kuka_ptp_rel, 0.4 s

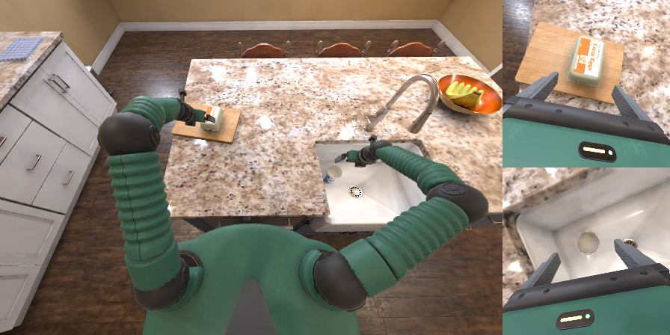R joints 65 72 47 82 -66 34 13, 557 -511 934, 33 -6 -94, -17 -99 0, 110. L joints 6 44 -2 86 37 18 -49, 712 236 1092, 58 -9 -81, -16 -99 0, 110. Torso joints 782. Base. Camera 99 -3 1750, 46 0 -89, 0 -100 0

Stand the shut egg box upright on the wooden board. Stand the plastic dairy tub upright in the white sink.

R: PTP_REL {A1 -0.74, A2 -0.69, A3 1.28, A4 -2.10, A5 3.11, A6 5.23, A7 -2.63}
